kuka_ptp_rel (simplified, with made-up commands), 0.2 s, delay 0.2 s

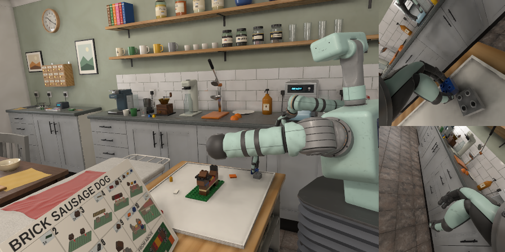R joints 48 77 -30 124 87 -111 113, 488 -324 996, 3 1 -100, 90 -43 2, 40, tips 13 13 104, 20 66 105, 5 66 105. L joints 79 42 -78 105 80 -53 32, 457 -20 879, 0 0 -100, -40 92 0, 27, tips 12 -16 104, 20 -55 106, 6 -56 105. Torso joints 235. Base. Camera -249 1011 1385, 73 -65 -22, -67 -74 -6

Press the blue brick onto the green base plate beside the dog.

R: GRIP(40.6)
L: PTP_REL {A1 -0.04, A2 0.18, A3 0.02, A4 0.21, A5 -0.02, A6 -0.01, A7 0.03}
L: GRIP(12.0)
